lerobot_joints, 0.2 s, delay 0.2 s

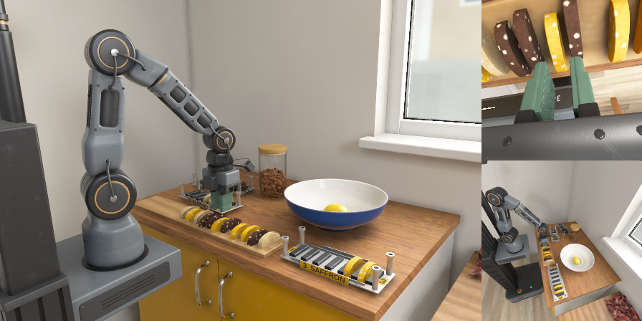R joints 20 0 136 0 43 -18, 336 -103 985, 0 0 -100, -4 -100 0, 19. Torso joints 518. Base. Camera -378 -805 1362, 73 64 -24, 65 -76 -3
{"j1.pos": 20.4, "j2.pos": 0.5, "j3.pos": 136.5, "j4.pos": -0.4, "j5.pos": 43.2, "j6.pos": -18.0, "grip.pos": 21, "t1.pos": 517.8, "forward.pos": 0.0, "left.pos": 0.0, "turn_left.pos": 0.0}

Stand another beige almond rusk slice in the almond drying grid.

{"j1.pos": 0.4, "j2.pos": -3.1, "j3.pos": 140.6, "j4.pos": -0.3, "j5.pos": 42.8, "j6.pos": 2.3, "grip.pos": 21, "t1.pos": 517.8, "forward.pos": 0.0, "left.pos": 0.0, "turn_left.pos": 0.0}
